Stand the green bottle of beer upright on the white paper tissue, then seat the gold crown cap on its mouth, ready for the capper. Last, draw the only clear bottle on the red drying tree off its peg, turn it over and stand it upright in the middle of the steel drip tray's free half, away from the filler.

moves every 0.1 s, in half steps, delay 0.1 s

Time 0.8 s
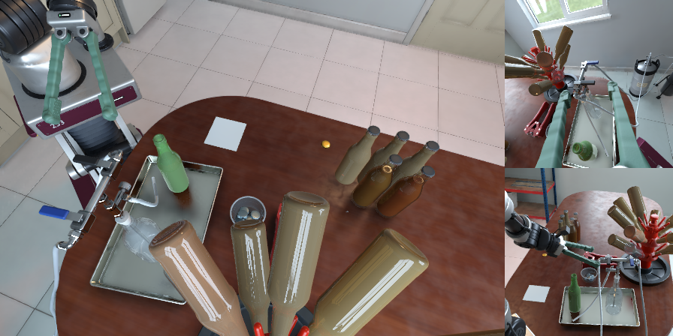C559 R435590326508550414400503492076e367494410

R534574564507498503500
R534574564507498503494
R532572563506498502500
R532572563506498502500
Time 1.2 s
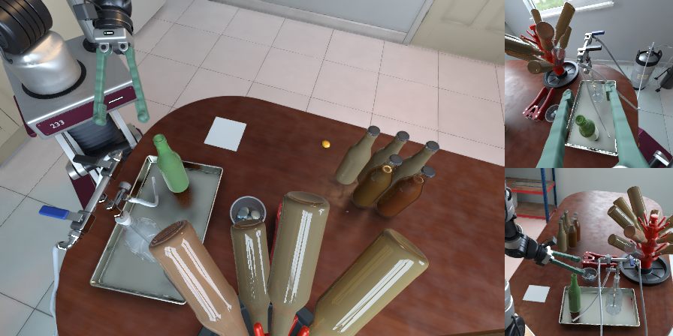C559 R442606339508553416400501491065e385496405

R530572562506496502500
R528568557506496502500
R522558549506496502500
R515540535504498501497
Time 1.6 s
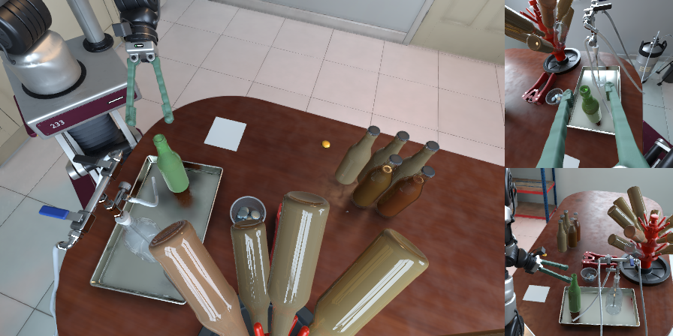C559 R449622352510556418401500489065e405503404

R507520520
R501506509
hold
hold
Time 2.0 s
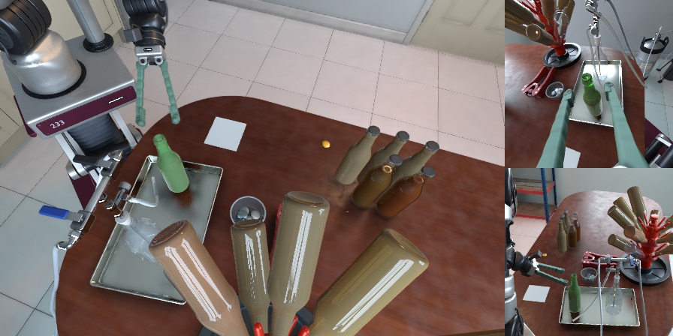C559 R451626355510557418401500488062e412507404

hold
hold
hold
hold
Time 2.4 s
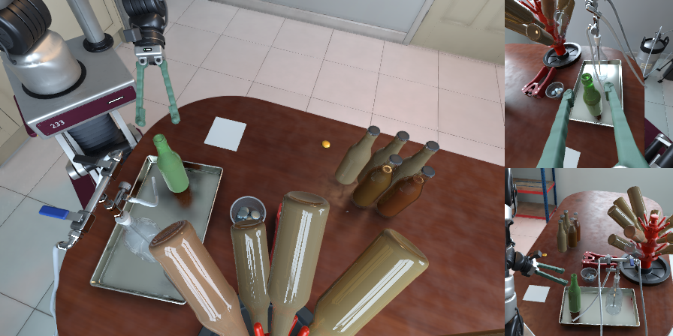C559 R450626355510557419401500488062e412507404

R499498504
R498498506
R498498506
hold
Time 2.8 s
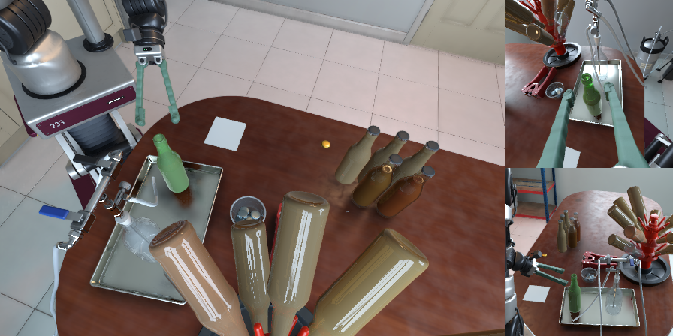C559 R450626355510557419401500488062e411506404

hold
R500506494
R503514482
R506526468
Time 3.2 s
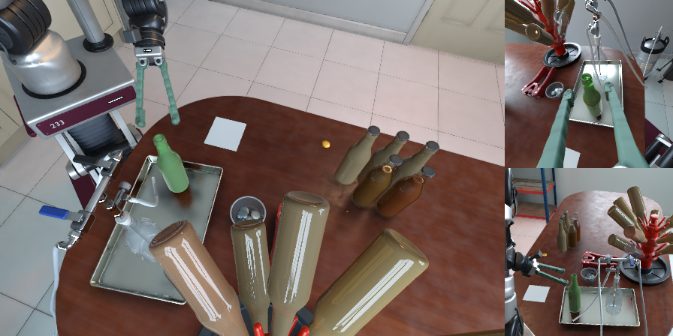C559 R451627354510557419401500488062e412507404

R507534460
R505534457
R504526465
R502518477
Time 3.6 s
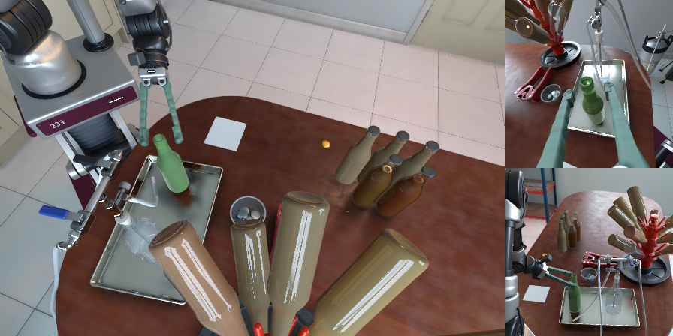C559 R452634345510557419401500488062e418511398

R500510487
R500504496
hold
hold
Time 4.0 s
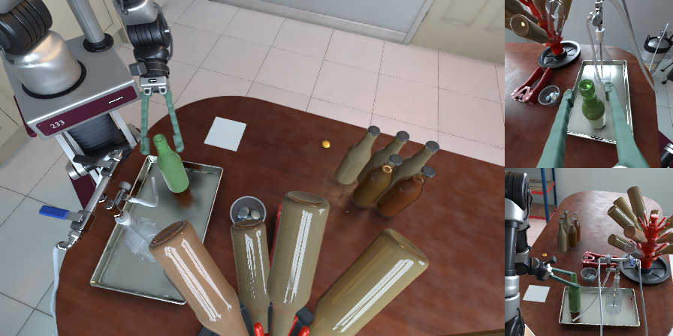C559 R452636342510557419401500488062e421513396

R500498504500500500460
R499498504500500500460
R499500504500500500460
R499500504500500500465
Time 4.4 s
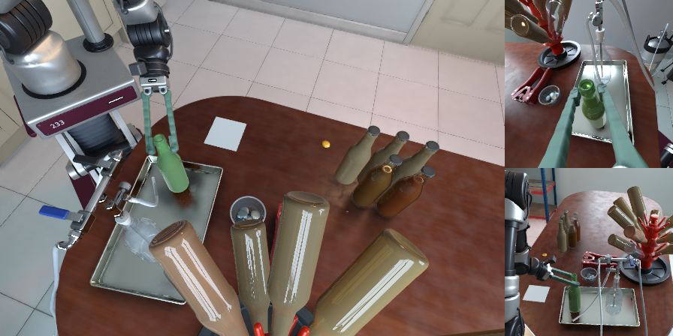C559 R452636342510557419401500488027e421513396

hold
hold
R499498502
R499490502
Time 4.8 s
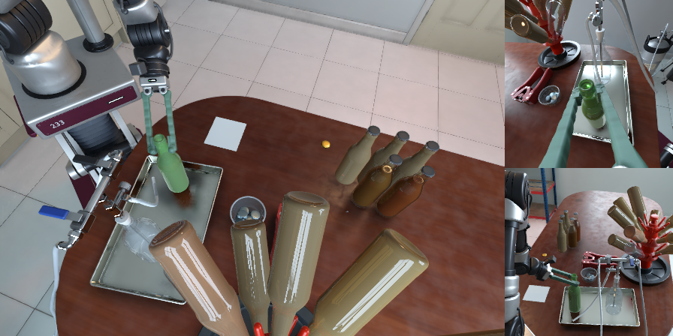C559 R452636342510557419401500488027e421513396

R499478504
R499458504
R499448504
R499452504
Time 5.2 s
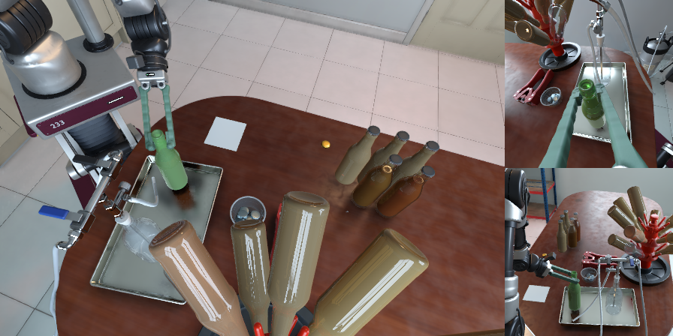C559 R452631342510558419401499488027e416510397

R499466504
R499482504
hold
hold
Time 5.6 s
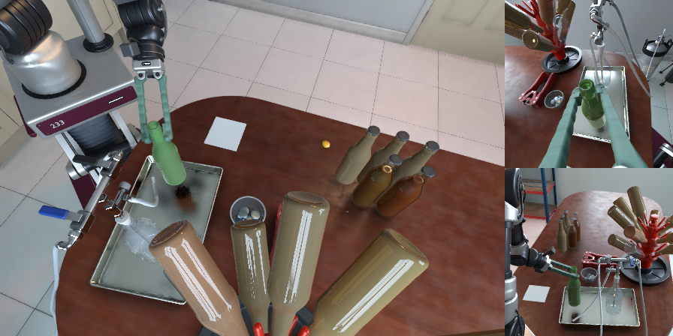C559 R452625342510557419401500488027e409506399

hold
R505494515500496500500
R515490529500492500500
R529488549501486498500
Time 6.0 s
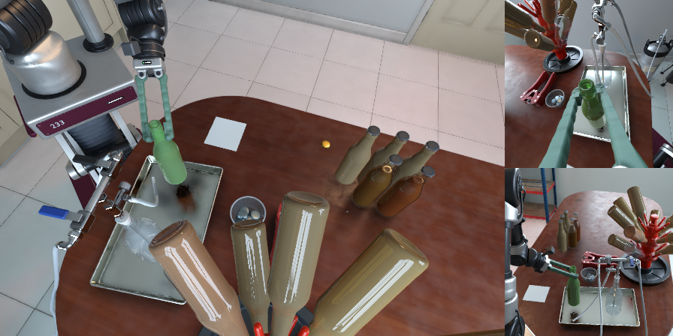C559 R454625343511557419401500486027e409506399

R542488565501482498500
R549492574500478500500
R550498577500476500500
R550506577500474500500
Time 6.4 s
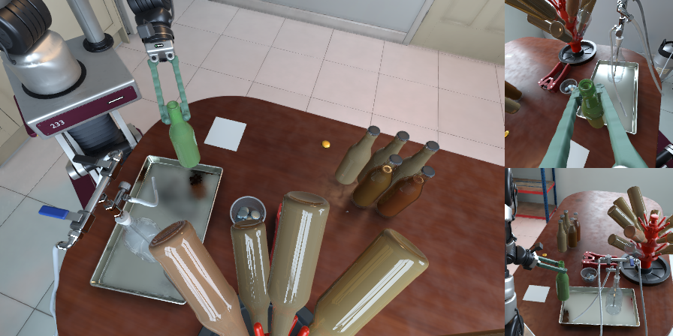C559 R463623357523557422404500472027e409505404

R550512577500474500500
R552516577500472500500
R550520577500470500500
R548520576500470500500
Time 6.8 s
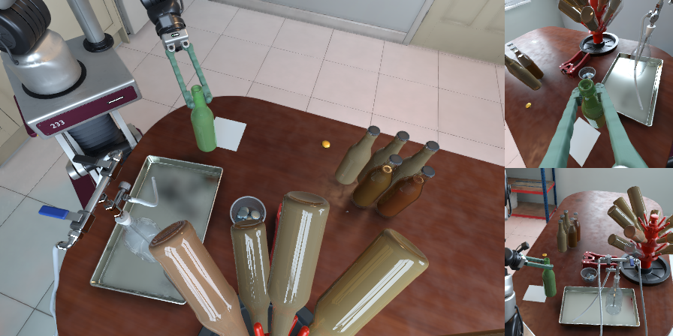C559 R476627375541557429413500450027e416509409

R547522575499468502500
R540522564499472502500
R530522550500478500500
R517522530502486501500
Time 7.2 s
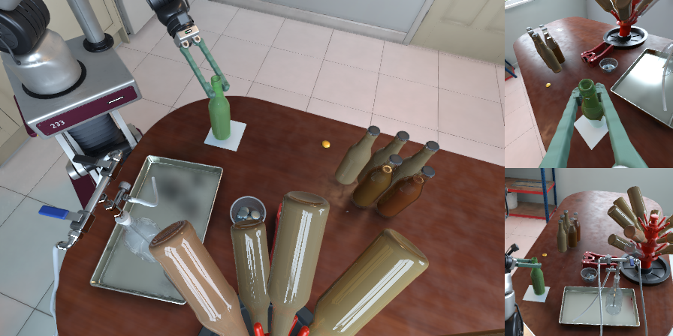C559 R485632388553557437424500435027e422513412

R505520515
R500514506500498500500
R499510504498500499525
R497506501
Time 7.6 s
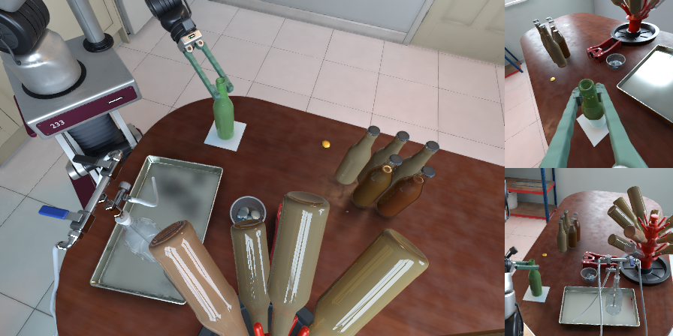C559 R487637390556557440427500432035e427517412

hold
hold
hold
hold
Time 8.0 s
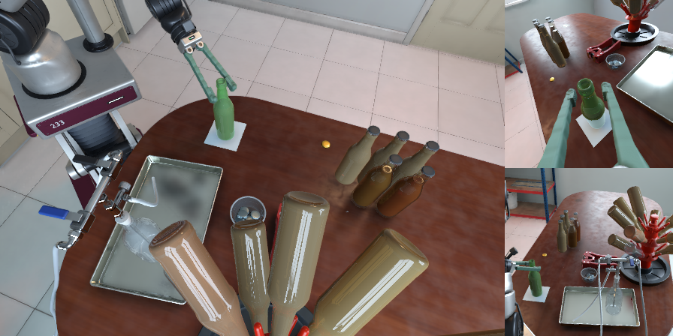C559 R486637390556557440427500432052e427517412

R495484507
R492468510
R489442517
R494426521502500501494
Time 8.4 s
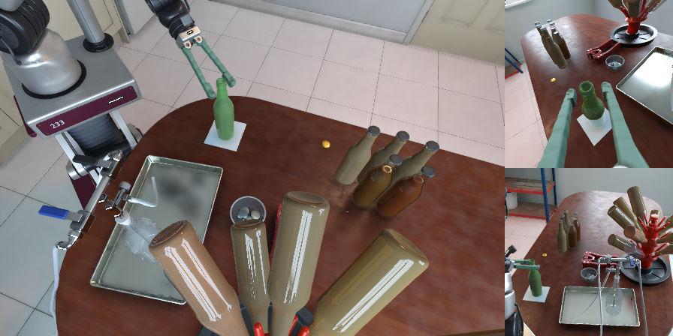C559 R485631391556557440427500432052e421512413

R514432525
R543450522
R575482517
R593508509500502500500
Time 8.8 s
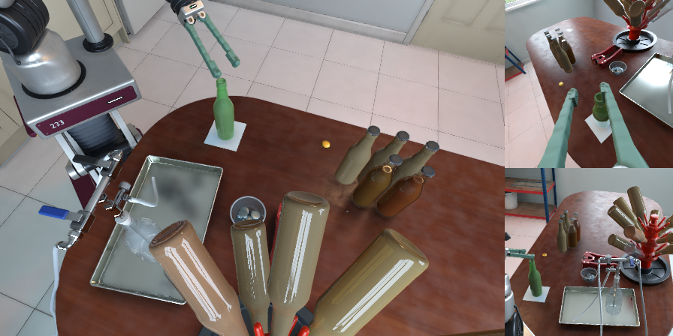C559 R492620395556558440427500432046e413507413

R601528499
R600542495
R596550493499500497500
R595554491
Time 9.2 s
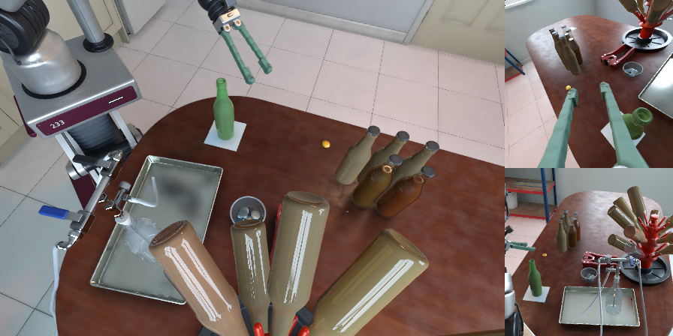C559 R515628394554558439425500434046e431520413

R593558490499500497500
R588562488
R588566488501500498500
R588568488
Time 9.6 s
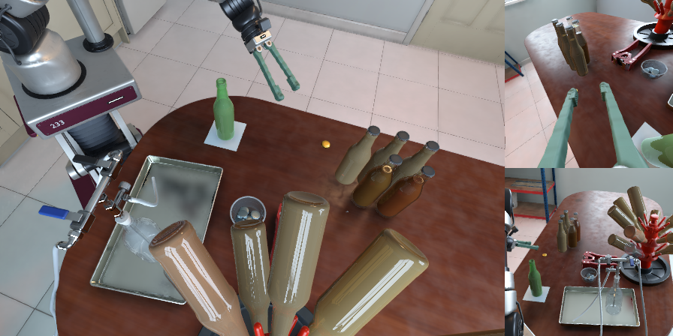C559 R533640392553558438424499434046e442532412

R582570486
R580572485
R578574486
R573572489
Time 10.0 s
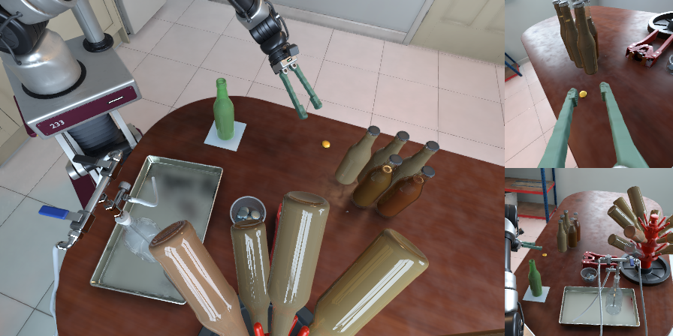C559 R551655388553558438424499435046e454552412

R559562490
R546554492499500497500
R530538494
R518522498501498498500
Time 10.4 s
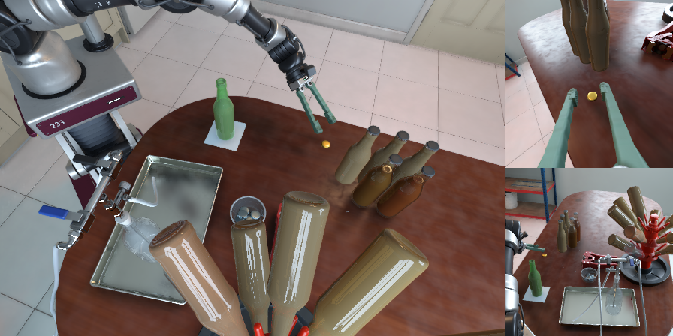C559 R564669385552557437423499436046e462574413

R506508500
hold
hold
hold
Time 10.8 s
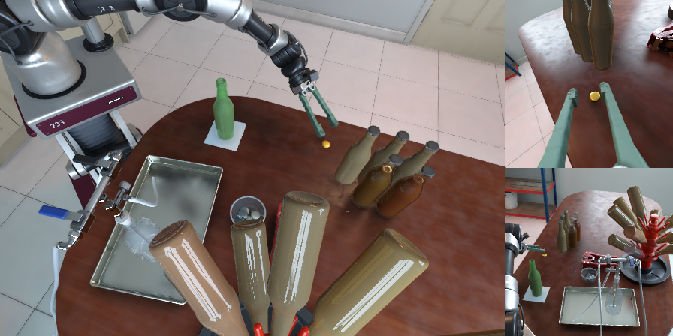C559 R565670385553557438424500435046e462576413

hold
hold
hold
hold
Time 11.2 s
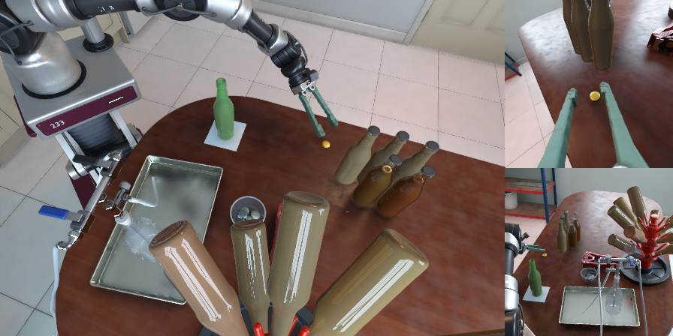C559 R565670385553557438424500435046e462576413

hold
R497508497
R499518491500500500497
R503534482
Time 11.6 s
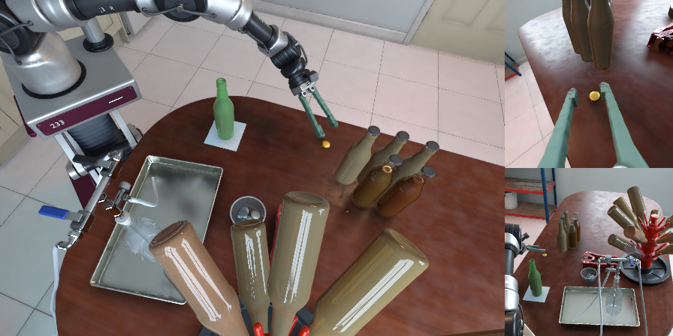C559 R565672384553557438424500435046e462576413

R504542478
R502540484
R500532489
R500520496
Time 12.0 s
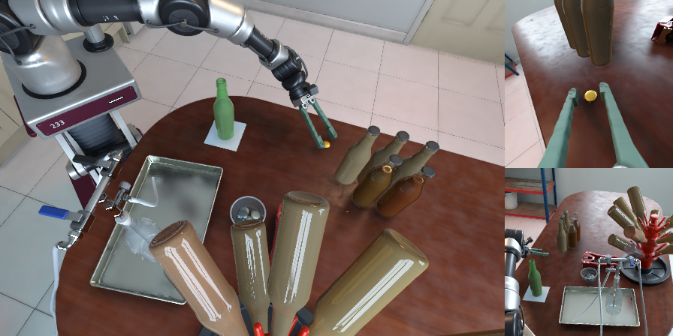C559 R566680380553558438424500435043e463584412

R498510499
R497506501500500500497
hold
R497506501500500500490
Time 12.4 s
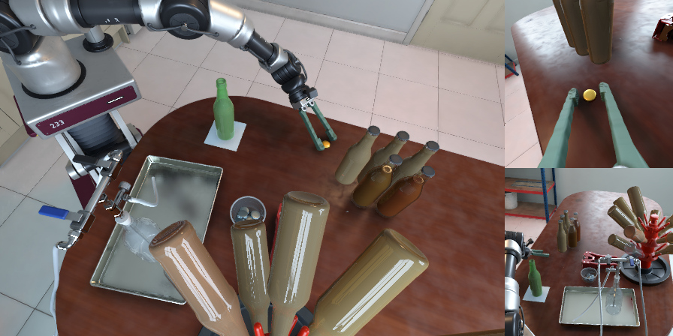C559 R566682380553557437424500435041e464586412

R497506501500500500494
R499508502500500500496
hold
R497508501502500501495
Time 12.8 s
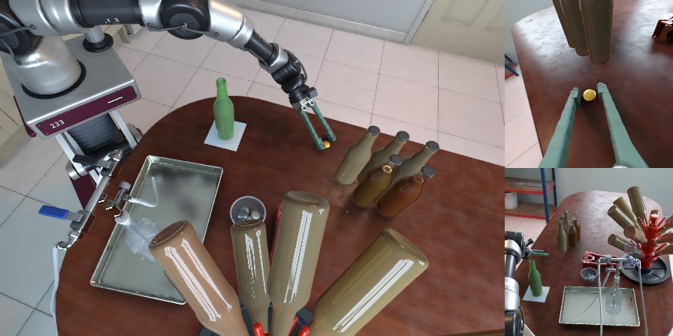C559 R566682380553557437424500435032e464586412

R497508501
R497508501500500500492
hold
hold
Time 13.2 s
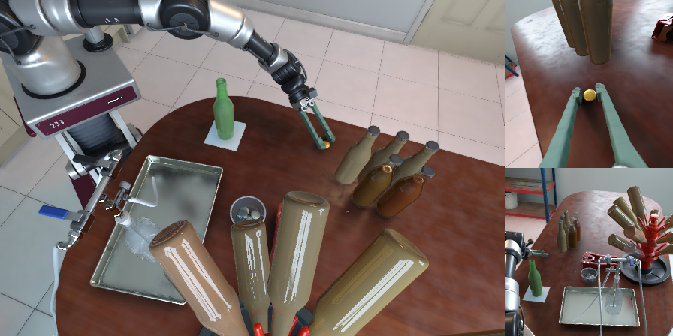C559 R566681380553557437424500435027e464586412

hold
R499500504
R497492503
R492476505
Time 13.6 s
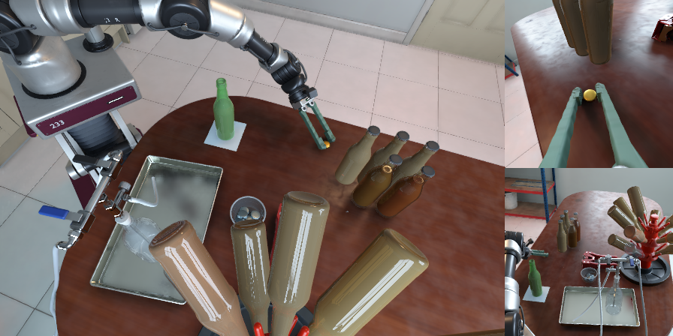C559 R566681380553557437424500435027e463586412

R481460506500504500500
R464450510498508499500
R445444516496512499500
R426440521494516498500e487444500
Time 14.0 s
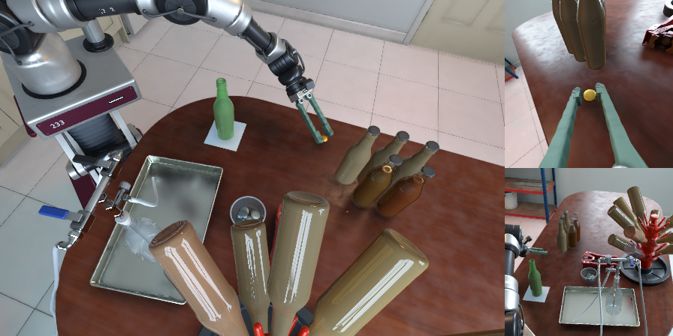C559 R561673381552556435422500438027e462578412

R414440525494520498500
R408442528494522498500
R406440529494522498500
R403438530492522499500
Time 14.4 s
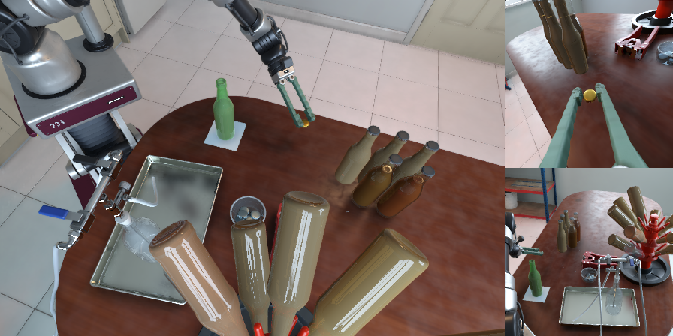C559 R541658387544552427414501449027e456557418

R407440527492522499500
R408442528494522500500
R408442529494522500500
R405440531492522499500
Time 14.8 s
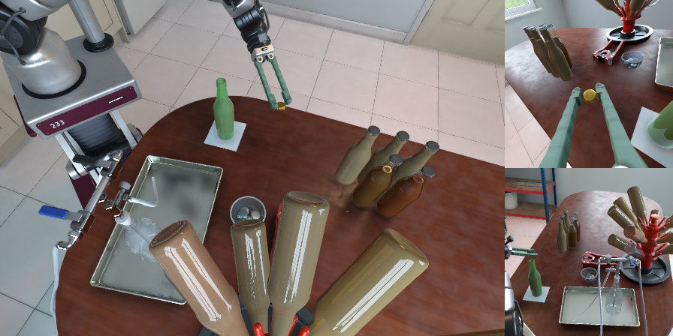C559 R524647392535548420408500460027e452548423

R406442529492520499500
R405442526492522499500e477466500
R403442526492522499500
R405444524492522499500
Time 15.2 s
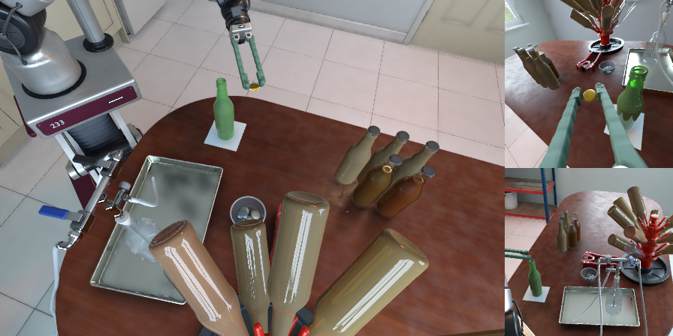C559 R502633398523543412403500475027e442535428

R412448523494522500500
R425458519494520500500
R439468514494516500500
R460480511496510500500
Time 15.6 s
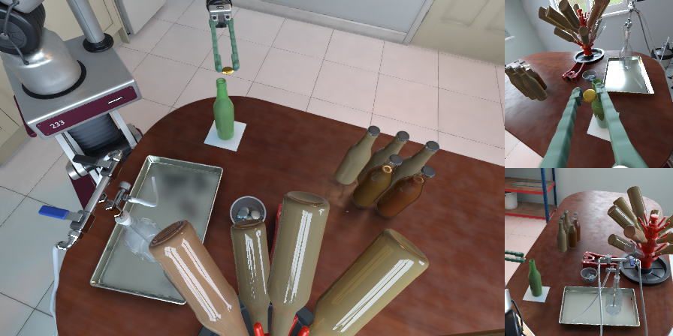C559 R487624402513539409401501486027e437530431

R476488508497506501500
R488494504
R497498503500502500500
hold
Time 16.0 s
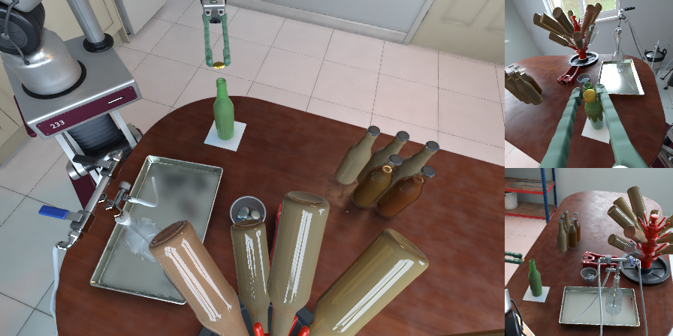C559 R483622403509537408401500490027e436528432

hold
hold
hold
hold
